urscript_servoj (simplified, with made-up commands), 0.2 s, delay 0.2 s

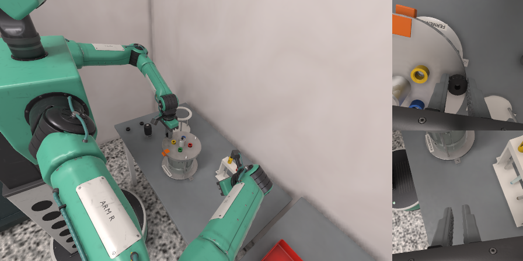R joints 55 83 -66 104 -67 69 -73, 488 -436 274, 4 50 -86, 100 -8 0, 13. L joints 80 15 -102 105 -104 78 -82, 468 -26 193, 1 0 -100, -11 99 0, 25. Torso joints 734. Base. Camera 132 -666 895, 47 57 -67, 83 -54 12
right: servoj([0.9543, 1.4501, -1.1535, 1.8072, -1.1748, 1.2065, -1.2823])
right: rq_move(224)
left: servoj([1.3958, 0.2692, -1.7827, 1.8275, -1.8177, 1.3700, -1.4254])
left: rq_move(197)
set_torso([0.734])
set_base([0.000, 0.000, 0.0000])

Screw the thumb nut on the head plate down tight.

right: servoj([0.9549, 1.4490, -1.1532, 1.8063, -1.1752, 1.2076, -1.2816])
left: servoj([1.4520, 0.2566, -1.8489, 1.8232, -1.7797, 1.3122, -2.3410])
left: rq_move(219)
set_base([0.000, 0.000, 0.0002])
